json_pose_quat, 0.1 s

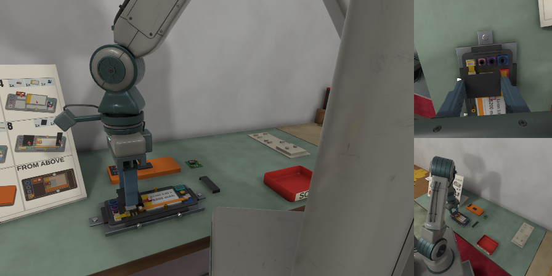R 222 379 59, 0 -1 -100, 88 48 0, 50. Base. Camera -197 232 325, 94 1 -34, 3 -100 5
{"arm": {"position": [0.222, 0.379, 0.059], "rotation": [0.004, 0.508, 0.861, -0.003], "gripper": 0.050}, "base": [0.000, 0.000, 0.000]}

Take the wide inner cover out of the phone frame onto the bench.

{"arm": {"position": [0.202, 0.411, 0.064], "rotation": [0.004, 0.508, 0.862, -0.003], "gripper": 0.042}}
